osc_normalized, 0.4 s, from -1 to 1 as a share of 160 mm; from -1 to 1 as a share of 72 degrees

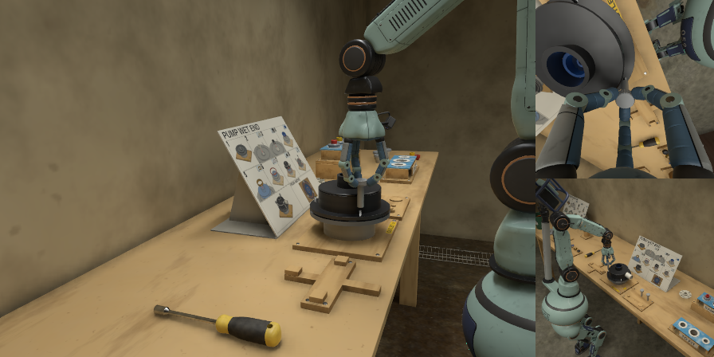R 270 -57 163, 0 0 -100, -49 87 0, 22, tips 0 -18 145, 17 10 146, -17 10 145. Base. Camera 86 792 372, 42 -88 -23, -91 -42 -4

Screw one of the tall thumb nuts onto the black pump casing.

[-0.001, 0.000, -0.057, 0.000, 0.000, 0.000, 0.90, 0.000, 0.000, 0.000, 0.000, 0.000, 0.000, 0.000, 0.000, 0.000, 0.000, 0.000, 0.000]
